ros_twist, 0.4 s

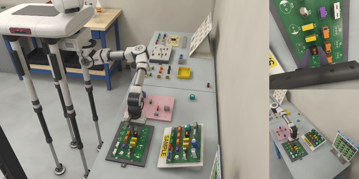R 639 -375 27, -1 0 -100, -100 0 1, 25. Base. Camera 885 -1240 952, -22 78 -58, 97 24 -4

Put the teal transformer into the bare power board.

twist: {linear: {x: 0.049, y: 0.073, z: 0.124}, angular: {x: 0.00, y: -0.01, z: 0.30}}
gripper: {position: 0.042}
cmd_vel: {linear: {x: 0.000, y: 0.000}, angular: {z: 0.000}}
